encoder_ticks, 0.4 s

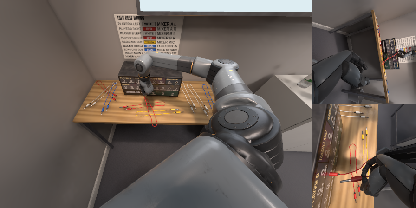R joints 54 65 -56 87 -99 83 8, 583 -237 990, 57 25 -78, -72 -31 -62, 0, tips 15 36 108, 24 51 110, 6 44 69, -13 41 62. L joints -53 24 -25 74 -29 67 129, 85 146 786, 21 -96 19, -87 -9 49, 24, tips 16 -27 124, 25 -67 125, 6 -67 125, -14 -67 121. Torso joints 741. Base. Head -32 52. Camera 113 -41 1489, 52 -33 -79, -54 -84 0
2657,2782,1414,3038,918,2998,2134,0,15,36,108,24,51,110,6,44,69,-13,41,62,1439,2318,1765,2893,1724,2815,3512,24,16,-27,124,25,-67,125,6,-67,125,-14,-67,121,741,0,0,2048,1679,2641

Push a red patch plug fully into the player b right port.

2604,2773,1422,3006,921,2907,2136,0,18,40,106,23,47,107,6,44,69,-13,41,62,1440,2318,1765,2893,1724,2816,3512,24,17,-27,124,25,-67,125,6,-67,125,-15,-67,121,741,0,0,2048,1679,2640
